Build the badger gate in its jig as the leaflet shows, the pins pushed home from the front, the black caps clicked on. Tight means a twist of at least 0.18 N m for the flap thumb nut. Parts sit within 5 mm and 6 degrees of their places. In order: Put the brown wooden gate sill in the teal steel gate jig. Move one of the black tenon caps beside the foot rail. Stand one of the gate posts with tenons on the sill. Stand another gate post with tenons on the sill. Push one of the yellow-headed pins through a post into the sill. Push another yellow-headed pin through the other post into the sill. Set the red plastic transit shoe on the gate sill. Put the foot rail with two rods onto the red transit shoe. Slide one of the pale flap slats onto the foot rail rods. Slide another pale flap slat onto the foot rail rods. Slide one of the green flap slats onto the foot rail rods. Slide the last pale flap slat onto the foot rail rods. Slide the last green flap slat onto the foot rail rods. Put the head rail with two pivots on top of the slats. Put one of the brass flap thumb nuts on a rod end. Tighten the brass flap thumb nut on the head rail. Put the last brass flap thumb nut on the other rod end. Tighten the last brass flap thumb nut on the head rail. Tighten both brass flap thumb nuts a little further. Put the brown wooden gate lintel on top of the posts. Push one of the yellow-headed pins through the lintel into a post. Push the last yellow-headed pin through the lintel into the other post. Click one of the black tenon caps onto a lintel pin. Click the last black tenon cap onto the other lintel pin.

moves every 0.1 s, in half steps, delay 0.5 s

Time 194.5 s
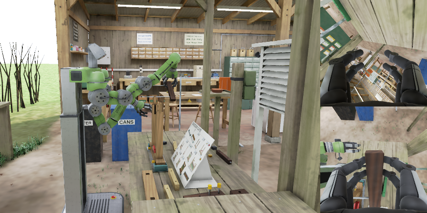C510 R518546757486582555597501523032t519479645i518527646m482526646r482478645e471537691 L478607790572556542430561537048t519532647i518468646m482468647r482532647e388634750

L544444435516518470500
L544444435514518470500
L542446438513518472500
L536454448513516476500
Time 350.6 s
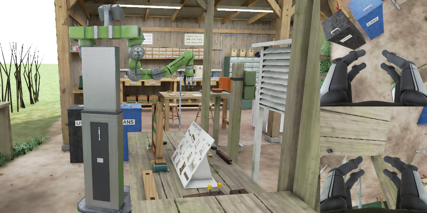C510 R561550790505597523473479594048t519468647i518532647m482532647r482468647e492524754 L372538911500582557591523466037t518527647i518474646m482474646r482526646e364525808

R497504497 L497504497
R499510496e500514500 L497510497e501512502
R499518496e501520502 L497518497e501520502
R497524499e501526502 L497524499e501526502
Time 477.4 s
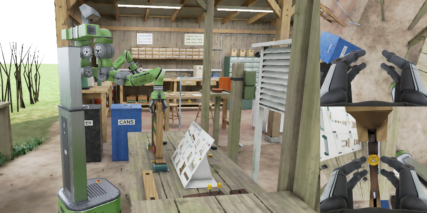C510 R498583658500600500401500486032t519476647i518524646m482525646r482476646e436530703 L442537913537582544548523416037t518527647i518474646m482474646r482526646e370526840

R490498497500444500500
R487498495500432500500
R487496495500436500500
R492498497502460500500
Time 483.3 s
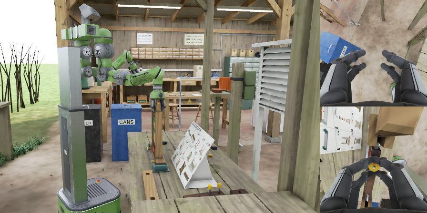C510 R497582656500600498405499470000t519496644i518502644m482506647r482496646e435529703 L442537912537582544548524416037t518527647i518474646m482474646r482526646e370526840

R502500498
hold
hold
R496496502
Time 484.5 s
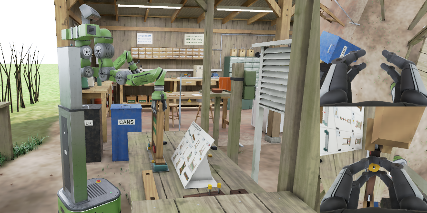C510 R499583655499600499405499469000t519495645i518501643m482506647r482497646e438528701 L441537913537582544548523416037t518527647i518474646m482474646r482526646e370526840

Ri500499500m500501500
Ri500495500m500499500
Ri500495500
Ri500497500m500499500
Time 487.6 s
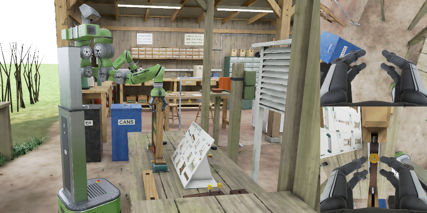C510 R498578657500600500401500483032t518476646i518523646m482524646r482477646e436527702 L441537913537582544548523416037t518527647i518474646m482474646r482526646e370526840

hold
hold
hold
R494498499500470500500
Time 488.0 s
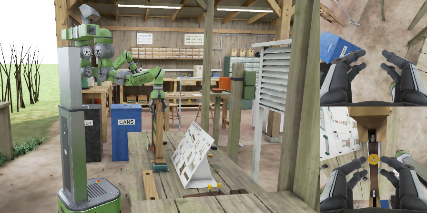C510 R498582658500600500401500486033t518475646i518524646m482525646r482476647e436529703 L442537913537582544548523416037t518527647i518474646m482474646r482526646e370526840

R490498497500442500500
R488498497500432500500
R487498495500436500500
R492498497500460498500
R494498501500486500500
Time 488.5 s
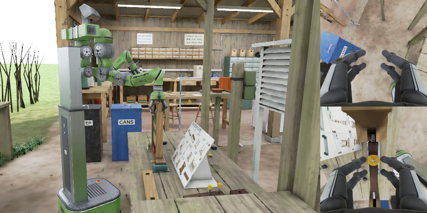C510 R498583658500600500401500486033t518475646i518524646m482525646r482476647e435530703 L441537913537582544548523416037t518527647i518474646m482474646r482526646e370526840

R496496500500498500500
hold
Rt500502500i500498500m500498500r500503500
Rt500504500i500495500m500496500r500505500
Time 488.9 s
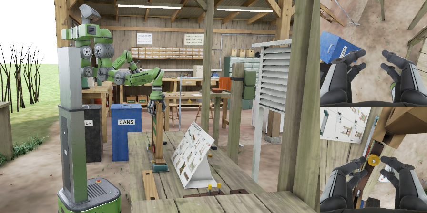C510 R496583657500600500418500443033t518475646i518524646m482525646r482476647e434528703 L442537913537582544548523416037t518527647i518474646m482474646r482526646e370526840

Rt500504500m500495500r500505500
Rt500504500i500495500m500496500r500505500
Rt500504500i500499500m500496500r500505500
Rt500499500m500496500r500505500
Rt500499500m500496500r500505500
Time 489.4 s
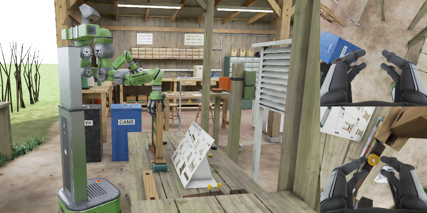C510 R495583657500600500422500438032t518476646i518524646m482524646r482476647e434528703 L442537913537582544548523416037t518527647i518474646m482474646r482526646e370526840

Rm500496500r500505500
Rm500496500r500505500
Rm500495500r500505500
Rm500495500r500505500
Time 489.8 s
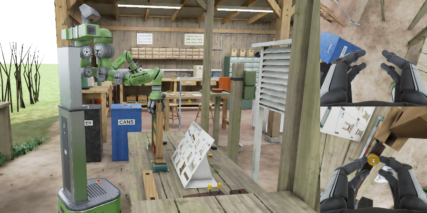C510 R495583657500600500422500438025t518480647i518521647m482519646r482483647e434528703 L441537913537582544548523416037t518527647i518474646m482474646r482526646e370526840

Rm500495500r500505500
Rm500495500r500505500
Rm500495500
Rm500495500
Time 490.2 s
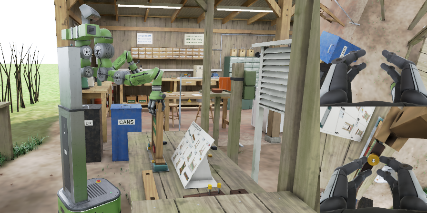C510 R495583657500600500422500438026t518479647i518521647m482514646r482488647e434528703 L442537913537582544548523416037t518527647i518474646m482474646r482526646e370526840

Rt500513495i500481493m500482491r500518490
Rt500524490i500467484m500470480r500532479
Rt500520491i500471486m500474482r500529481
R498498500t500521491i500469485m500472482r500530480
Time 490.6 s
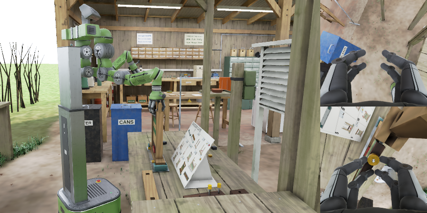C510 R495583657500600500422500438026t518479647i518521647m482509647r482494647e434528703 L442537913537582544548523416037t518527647i518474646m482474646r482526646e370526840

Rt500524488i500465481m500468478r500534476
Rt500527486i500461477m500465474r500537472
Rt500530483i500457473m500461469r500540467
Rt501532482i500455470m500459466r500543464
R498496500500502500500
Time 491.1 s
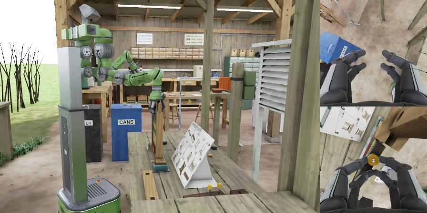C510 R495583657500600500422500438021t518482646i518518646m482505646r482496646e434528703 L442537913537582544548523416037t518527647i518474646m482474646r482526646e370526840

R498496500500508500500r500542464
R498496500500516498500
R500496502500524498500
R500496502500530500500
R502496502500532500500
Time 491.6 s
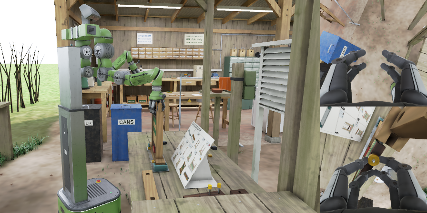C510 R496583657500600500422500438020t518483645i518518646m482505645r482496646e434528703 L442537913537582544548523416037t518527647i518474646m482474646r482526646e370526840

R502496502500532498500
R500496502500528498500
R500496502500522500500
hold
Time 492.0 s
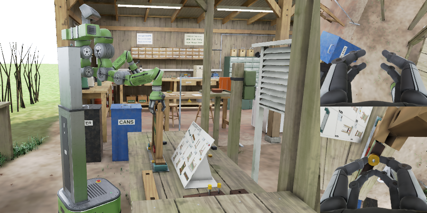C510 R496583657500600500416500446020t518483645i518519646m482505645r482496646e434529703 L442537913537582544548523416037t518527647i518474646m482474646r482526646e370526840

R498496500500504498500
hold
hold
hold
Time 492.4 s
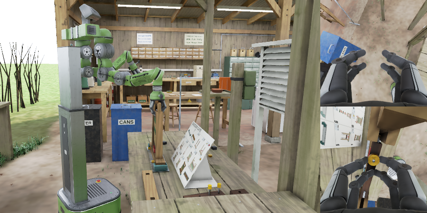C510 R497583658500600500406500466020t518483645i518518646m482505645r482496646e435530703 L442537913537582544548523416037t518527647i518474646m482474646r482526646e370526840

hold
hold
hold
hold
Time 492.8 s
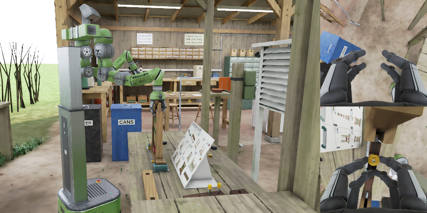C510 R497583658500600500404500471020t519483645i518518646m482505645r482496646e435530703 L442537913537582544548523416037t518527647i518474646m482474646r482526646e370526840

R498496500500510500500
R500496500500518500500
R502496500498526500500
R502496502498532500500
R502496502500534498500
R503498506502534498500t499527484
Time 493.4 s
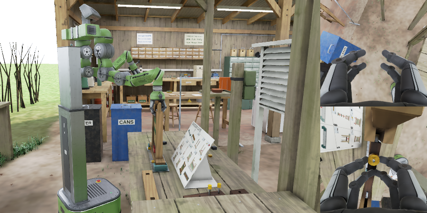C510 R497583658500600500404500471020t519483645i518518646m482505645r482496646e435530703 L442537913537582544548523416037t518527647i518474646m482474646r482526646e370526840

R501502512502530500500t498521487i500470479m500457465r500543464
R499500514500522500500i500471480r500543464
Rt499494506i500507507m500503502r500498502
Rt499494505
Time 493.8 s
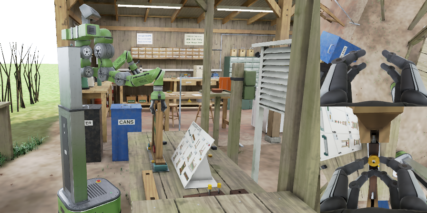C510 R498583657500600499401500489014t519485644i518515645m482505645r482496646e436530702 L442537913537582544548523416037t518527647i518474646m482474646r482526646e370526840

Rt499497504i500505505
R497504510502500502500t499502501i500505502
Rt499504501
Rt498505500i500502500
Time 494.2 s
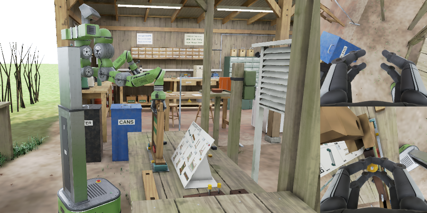C510 R499582656501600499401501510000t519493642i518502640m482505645r482498645e436531702 L442537912537582544548524416037t518527647i518474646m482474646r482526646e370526840

Rt498505499i500498499m500497498r500503498
R495504509t498515492i500477489m500477488r500522487
R492504505t498525484i500462476m500461474r500537473
R490504499t498531477i500457465m500455463r500545461
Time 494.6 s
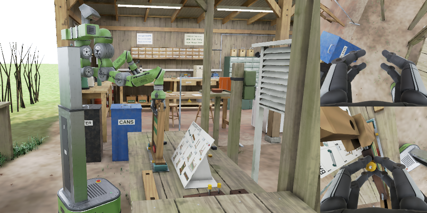C510 R499582656500600499401501512003t520489647i518508646m482508647r482495647e437531702 L441537913537582544548523416037t518527647i518474646m482474646r482526646e370526840

R487502495t498529478i500459466m500457464r500545462
R489500493t498529479m500459466
R491498493t499526481i500460468
Rr500543463
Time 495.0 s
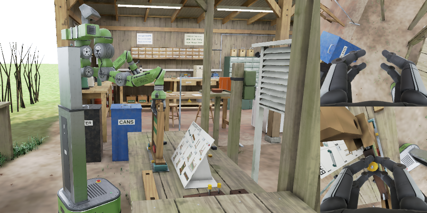C510 R499582656500600499401500512000t520495646i518507646m482507646r482496646e437531702 L442537913537582544548524416037t518527647i518474646m482474646r482526646e370526840

Rt499522486i500465475m500464474r500538471
Rt498516490i500472482m500471481r500531479
Rt498510494i500480488m500479488r500524486
Ri500480489r500524486
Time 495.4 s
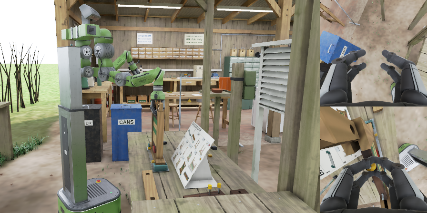C510 R498583655500600499401500512000t520498644i518504644m482504645r482497646e436531701 L441537913537582544548523416037t518527647i518474646m482474646r482526646e370526840

Rt499512494m500478488
hold
R496500502
hold
R498500500
Rt499516491i500475485m500473484r500529482
Rt499519489i500470481m500469480r500533478
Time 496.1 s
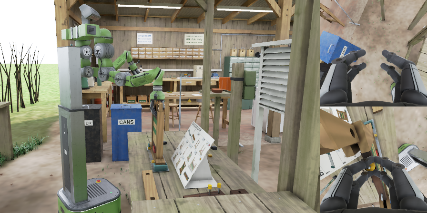C510 R497583654500600499401500512000t520496645i518506646m482505646r482495647e436531701 L442537913537582544548523416037t518527647i518474646m482474646r482526646e370526840

Rt499516491i500475485m500473484r500529482
Rt499512493i500478487m500477487r500525485
Rt499499498i500494495m500494495r500507494
Rt499483501i500513500m500513500r500486499
Rt499479502i500520501m500521501r500479500
Rt499480503m500519502r500480501
R498498500t498484502r500484501
Rt498489502r500488501
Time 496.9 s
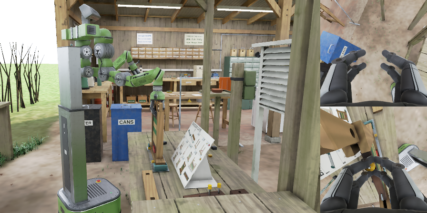C510 R497583654500600500401500512000t520496645i518506646m482505646r482495647e436531701 L441537913537582544548523416037t518527647i518474646m482474646r482526646e370526840

Rt498492501r500491501
Rt499493501r500492501
hold
Rt499503499i500492498m500492498r500505499
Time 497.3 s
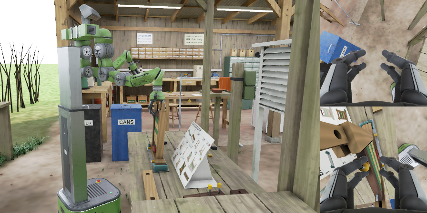C510 R497583655500600500401500512030t519477646i518523646m482524646r482478646e436531701 L441537913537582544548523416037t518527647i518474646m482474646r482526646e370526840

Rt499513497i500480494m500480494r500519495
Rt500522492i500470487m500469487r500530488
Rt500517494i500479491m500479491r500524490
Rt499502500i500497500m500497500r500507498
R496494502500500498500t499495503i500507504m500505503r500498501
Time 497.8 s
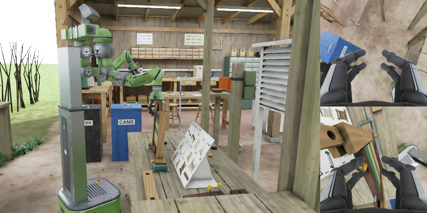C510 R496583655500600500401500512037t519473646i518526646m482526646r482474646e436531701 L441537913537582544548523416037t518527647i518474646m482474646r482526646e370526840

Rt499489504i500514506m500513505r500490504
Rt499489504i500515505m500514505r500489504
Rt499490503m500511503r500490503
hold
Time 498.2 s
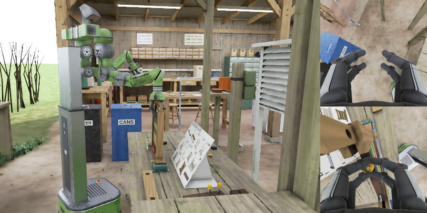C510 R497584654500600500401500512000t519491640i518503638m482504639r482493640e436531701 L442537913537582544548524416037t518527647i518474646m482474646r482526646e370526840

R496500496i500503501m500503501
R491500493i500503501m500503501r500496501
R489494491t500497501
R491488491i500502500m500502500r500496501
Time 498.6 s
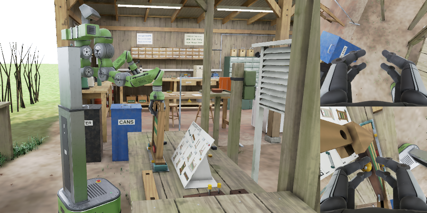C510 R497583655500600500401501512016t519483644i518515644m482515644r482485644e436531701 L441537913537582544548523416037t518527647i518474646m482474646r482526646e370526840

R495480492t499497501i500502500m500502500r500496501
R498472496
R496472498t499498500
R494480501t500497501i500503501m500503501r500496501
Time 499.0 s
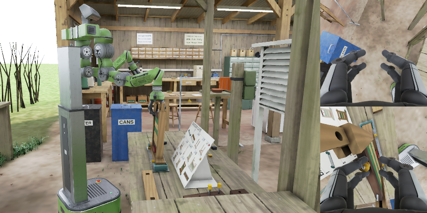C510 R496583654500600500401500512025t519480645i518521646m482521646r482481645e435531701 L441537913537582544548523416037t518527647i518474646m482474646r482526646e370526840

R496486500
Rt500498500
Rm500501500
hold
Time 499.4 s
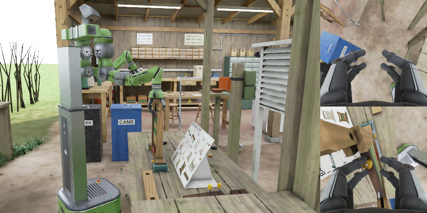C510 R496579653500600500401501512030t518477646i518523646m482523646r482478646e435529700 L442537913537582544548524416037t518527647i518474646m482474646r482526646e370526840

hold
hold
hold
R498500504500492500500t500501500i500499500m500499500r500501500
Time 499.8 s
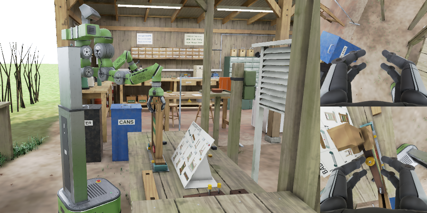C510 R495577653500600500401500512035t518474647i518525647m482526647r482474647e435528700 L441537913537582544548523416037t518527647i518474646m482474646r482526646e370526840

R503502510500482500500t500503500i500494499m500494499r500506499
R505502514500474500500t500511497i500483495m500483495r500517495
R505504514500472500500t500501500i500501500m500500499r500499500
R505508512500476500500i500505501m500505501r500495501
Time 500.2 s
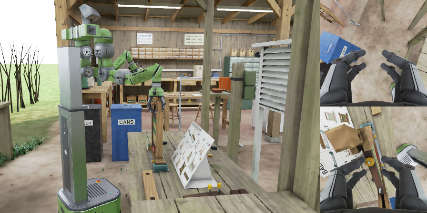C510 R495577653500600500401500512036t518474646i518526647m482526647r482474647e435528700 L442537913537582544548523416037t518527647i518474646m482474646r482526646e370526840

R503512510500482500500
R501514506500490500500i500504501
R498516502
R498514500
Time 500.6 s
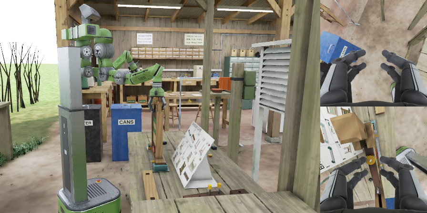C510 R496577655500600500400500500025t518478646i518519645m482519645r482481645e436528701 L441537913537582544548523416037t518527647i518474646m482474646r482526646e370526840

R496510500
R496504500
hold
hold
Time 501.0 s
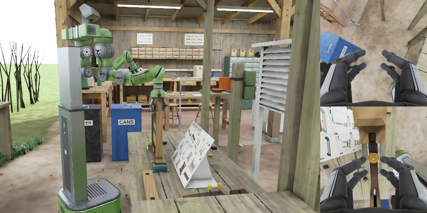C510 R498580657500600500401500486032t518476646i518524646m482524646r482476646e436529702 L442537913537582544548523416037t518527647i518474646m482474646r482526646e370526840

R494498499500476500500
R492498497500458500500
R492498499500470500500
hold
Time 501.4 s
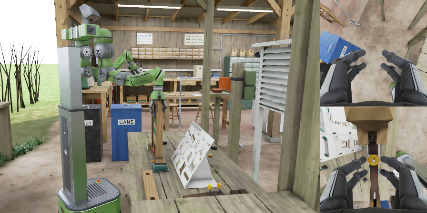C510 R498583657500600500401500486033t518476646i518524647m482524646r482476646e436530702 L442537913537582544548523416037t518527647i518474646m482474646r482526646e370526840

R496498500500498500500
hold
hold
Rt500502500i500497500m500498500r500502500
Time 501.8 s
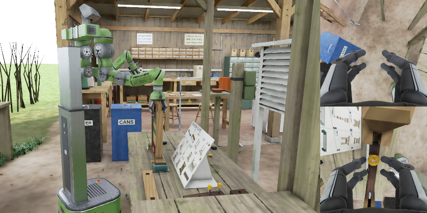C510 R497583656500600500405500470033t518476646i518524647m482524646r482476646e436530702 L442537913537582544548523416037t518527647i518474646m482474646r482526646e370526840

Rt500504500i500495500m500496500r500504500
Rt500504500i500495500m500496500r500504500
Rt500504500i500495500m500496500r500504500
Rt500499500i500499500m500496500r500504500
Rt500499500m500496500r500504500
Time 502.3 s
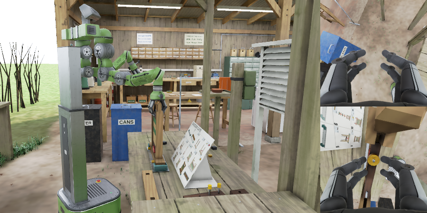C510 R497583656500600500406500466032t518476646i518524647m482524646r482476646e435529702 L442537913537582544548523416037t518527647i518474646m482474646r482526646e370526840

Rm500496500r500504500
Rm500496500r500504500
Rm500496500r500504500
Rm500496500r500504500
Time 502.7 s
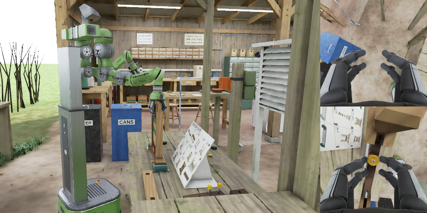C510 R497583656500600500406500466025t518480647i518520647m482520646r482481646e435529702 L441537913537582544548523416037t518527647i518474646m482474646r482526646e370526840

Rm500496500r500504500
Rm500496500r500504500
Rm500495500r500504500
Rm500495500r500505500
